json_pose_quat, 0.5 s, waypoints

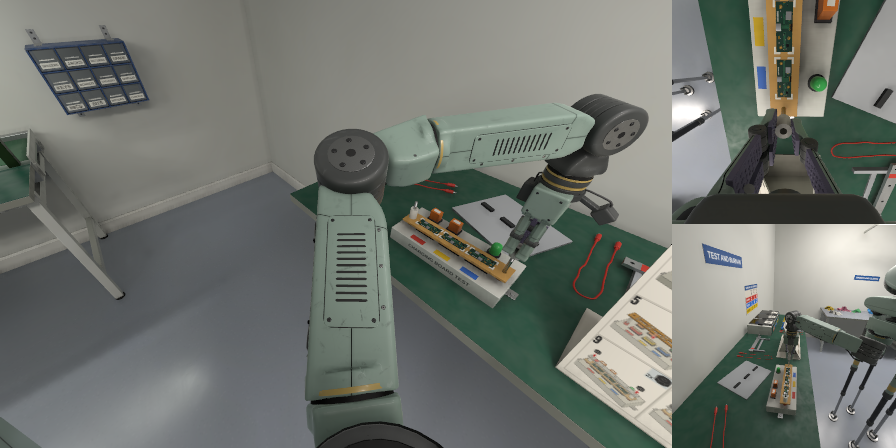R 727 -165 144, 0 0 -100, 89 -45 0, 17. Base. Head 23 41. Camera 234 33 534, 69 29 -66, 39 -92 0
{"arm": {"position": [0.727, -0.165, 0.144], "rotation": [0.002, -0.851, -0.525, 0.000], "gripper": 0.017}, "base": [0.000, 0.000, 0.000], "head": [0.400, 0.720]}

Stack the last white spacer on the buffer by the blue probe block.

{"arm": {"position": [0.727, -0.165, 0.109], "rotation": [0.001, -0.851, -0.524, 0.000], "gripper": 0.000}}
